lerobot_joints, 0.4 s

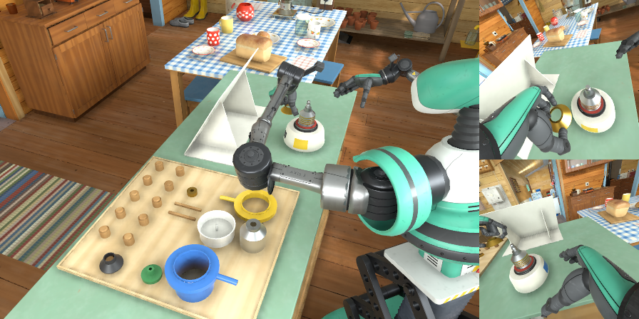R joints 72 34 -39 70 -82 68 -170, 650 -105 139, -28 71 -65, 92 39 4, 96, tips 15 -12 123, 21 106 124, 4 106 125, -13 107 122, -28 104 102. L joints 95 53 -65 101 72 -77 49, 601 170 175, -6 -23 -97, -100 2 5, 32, tips 16 -15 108, 16 -79 109, 6 -45 63, -10 -42 56, -22 -42 51. Torso joints 166. Base. Camera -385 715 858, 73 -27 -63, -35 -94 0
{"right_j1.pos": 72.0, "right_j2.pos": 34.0, "right_j3.pos": -38.6, "right_j4.pos": 70.0, "right_j5.pos": -81.6, "right_j6.pos": 67.6, "right_j7.pos": -170.0, "right_grip.pos": 100, "right_thumb_x.pos": 15.0, "right_thumb_y.pos": -12.0, "right_thumb_z.pos": 123.1, "right_index_x.pos": 21.1, "right_index_y.pos": 105.7, "right_index_z.pos": 124.2, "right_middle_x.pos": 4.0, "right_middle_y.pos": 106.2, "right_middle_z.pos": 125.3, "right_ring_x.pos": -12.5, "right_ring_y.pos": 106.7, "right_ring_z.pos": 121.6, "right_little_x.pos": -28.1, "right_little_y.pos": 104.4, "right_little_z.pos": 102.2, "left_j1.pos": 94.8, "left_j2.pos": 52.5, "left_j3.pos": -64.8, "left_j4.pos": 100.6, "left_j5.pos": 72.3, "left_j6.pos": -76.8, "left_j7.pos": 49.4, "left_grip.pos": 33, "left_thumb_x.pos": 15.5, "left_thumb_y.pos": -15.1, "left_thumb_z.pos": 108.5, "left_index_x.pos": 15.6, "left_index_y.pos": -79.0, "left_index_z.pos": 108.6, "left_middle_x.pos": 6.3, "left_middle_y.pos": -45.3, "left_middle_z.pos": 62.9, "left_ring_x.pos": -10.0, "left_ring_y.pos": -42.2, "left_ring_z.pos": 56.0, "left_little_x.pos": -21.8, "left_little_y.pos": -41.6, "left_little_z.pos": 51.4, "t1.pos": 166.5, "forward.pos": 0.0, "left.pos": 0.0, "turn_left.pos": 0.0}

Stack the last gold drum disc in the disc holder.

{"right_j1.pos": 72.2, "right_j2.pos": 34.1, "right_j3.pos": -38.6, "right_j4.pos": 70.3, "right_j5.pos": -81.6, "right_j6.pos": 67.7, "right_j7.pos": -169.8, "right_grip.pos": 100, "right_thumb_x.pos": 14.9, "right_thumb_y.pos": -11.9, "right_thumb_z.pos": 123.1, "right_index_x.pos": 21.1, "right_index_y.pos": 105.6, "right_index_z.pos": 124.3, "right_middle_x.pos": 3.9, "right_middle_y.pos": 106.2, "right_middle_z.pos": 125.3, "right_ring_x.pos": -12.6, "right_ring_y.pos": 106.7, "right_ring_z.pos": 121.6, "right_little_x.pos": -28.2, "right_little_y.pos": 104.3, "right_little_z.pos": 102.2, "left_j1.pos": 98.6, "left_j2.pos": 36.1, "left_j3.pos": -66.3, "left_j4.pos": 85.5, "left_j5.pos": 75.9, "left_j6.pos": -76.4, "left_j7.pos": 38.7, "left_grip.pos": 18, "left_thumb_x.pos": 16.5, "left_thumb_y.pos": -28.8, "left_thumb_z.pos": 105.0, "left_index_x.pos": 17.6, "left_index_y.pos": -65.0, "left_index_z.pos": 104.6, "left_middle_x.pos": 6.3, "left_middle_y.pos": -44.6, "left_middle_z.pos": 62.8, "left_ring_x.pos": -10.4, "left_ring_y.pos": -41.7, "left_ring_z.pos": 56.5, "left_little_x.pos": -21.1, "left_little_y.pos": -40.8, "left_little_z.pos": 52.1, "t1.pos": 165.0, "forward.pos": 0.0, "left.pos": 0.1, "turn_left.pos": 0.0}
